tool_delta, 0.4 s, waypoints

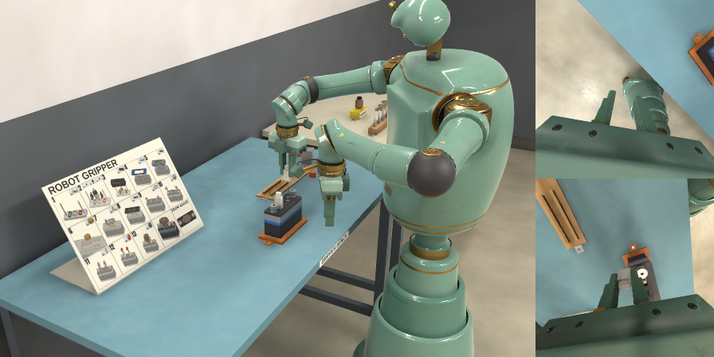R 48 689 1580, 0 100 2, 80 1 -60, 21. L 139 661 1228, -1 100 0, 1 0 100, 32. Base. Camera 845, -1 41 91, 100 2 0

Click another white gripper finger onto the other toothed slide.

R454533498500499489489 L500500500500500500500 B500500500
